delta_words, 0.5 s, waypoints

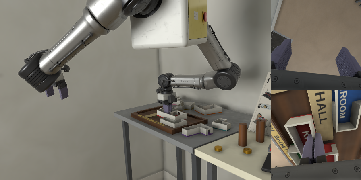R 151 401 1348, 0 100 0, 85 0 53, 1. L -374 229 1146, 7 99 14, 80 3 -60, 94. Base. Camera 462, -1 20 98, 100 6 0

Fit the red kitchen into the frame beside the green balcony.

R left 1 down 18 near 2 tipaway 0 close 1 L right 0 B500500500
